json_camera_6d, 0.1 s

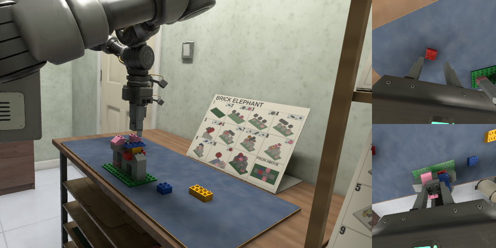R -159 0 820, -7 98 19, 63 20 -75, 31. L -197 34 1085, -8 98 19, 16 20 -97, 50. Base. Camera 1127, 8 -98 -19
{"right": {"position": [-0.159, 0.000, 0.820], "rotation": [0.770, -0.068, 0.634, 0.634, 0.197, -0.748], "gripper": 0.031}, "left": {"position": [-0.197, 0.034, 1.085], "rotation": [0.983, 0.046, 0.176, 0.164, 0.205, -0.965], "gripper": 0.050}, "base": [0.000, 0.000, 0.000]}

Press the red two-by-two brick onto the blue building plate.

{"right": {"position": [-0.185, 0.006, 0.820], "rotation": [0.747, -0.067, 0.661, 0.660, 0.197, -0.725], "gripper": 0.000}, "left": {"position": [-0.198, 0.051, 1.092], "rotation": [0.992, 0.050, 0.115, 0.103, 0.203, -0.974], "gripper": 0.050}, "base": [0.000, 0.000, 0.000]}
